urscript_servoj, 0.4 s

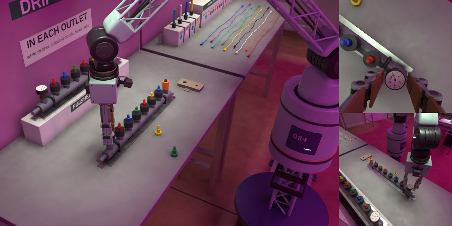R joints 45 45 87 0 48 -163, 650 -613 113, 0 0 -100, 88 48 0, 52. Torso joints 132. Base. Camera 1437 -3 919, -73 -35 -59, -46 89 4
servoj([0.7782, 0.7923, 1.5160, -0.0038, 0.8348, -2.8500])
rq_move(180)
set_torso([0.132])
set_base([0.000, 0.000, 0.0000])

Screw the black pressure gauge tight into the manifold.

servoj([0.7792, 0.7917, 1.5173, -0.0041, 0.8339, -2.9194])
rq_move(209)
